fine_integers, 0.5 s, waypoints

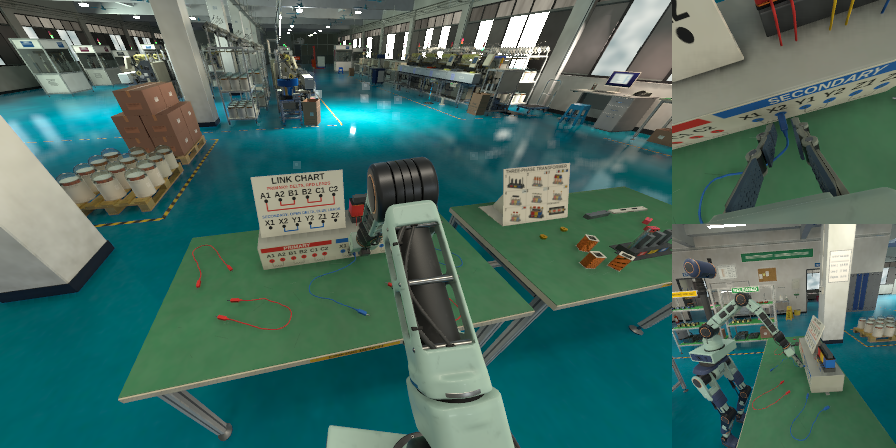R 692 124 77, 51 15 -85, 27 -96 -1, 28. Base. Camera 6 143 752, 79 7 -61, 9 -100 0
69223,12404,7729,-29151,-4005,-8331,2787,0,0,0

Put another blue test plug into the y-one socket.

62042,11800,9960,-30612,3906,-8690,2787,0,-1,0
